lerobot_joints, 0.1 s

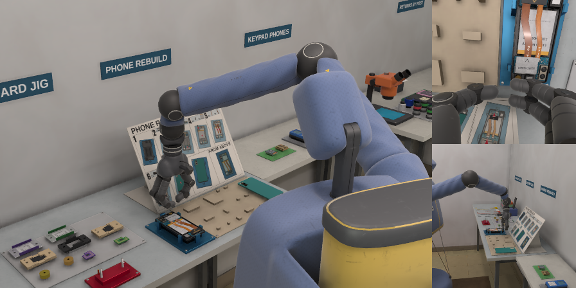R joints 116 6 -118 87 -66 27 59, 802 98 50, 0 0 -100, -37 93 0, 17, tips 0 -20 159, 15 19 160, -15 19 160. Torso joints 464. Base. Camera -699 555 935, 85 -34 -40, -37 -93 1
{"j1.pos": 116.0, "j2.pos": 6.1, "j3.pos": -117.7, "j4.pos": 87.4, "j5.pos": -66.5, "j6.pos": 26.9, "j7.pos": 59.0, "grip.pos": 11, "thumb_x.pos": 0.0, "thumb_y.pos": -20.4, "thumb_z.pos": 158.9, "index_x.pos": 15.2, "index_y.pos": 18.7, "index_z.pos": 160.0, "middle_x.pos": -15.2, "middle_y.pos": 18.7, "middle_z.pos": 160.3, "t1.pos": 463.9, "forward.pos": 0.0, "left.pos": 0.0, "turn_left.pos": 0.0}

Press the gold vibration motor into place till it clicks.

{"j1.pos": 116.1, "j2.pos": 5.9, "j3.pos": -117.4, "j4.pos": 87.5, "j5.pos": -66.6, "j6.pos": 26.9, "j7.pos": 59.2, "grip.pos": 34, "thumb_x.pos": 0.0, "thumb_y.pos": -39.5, "thumb_z.pos": 163.9, "index_x.pos": 15.2, "index_y.pos": 38.0, "index_z.pos": 166.0, "middle_x.pos": -15.2, "middle_y.pos": 37.7, "middle_z.pos": 166.3, "t1.pos": 463.9, "forward.pos": 0.0, "left.pos": -0.1, "turn_left.pos": 0.0}
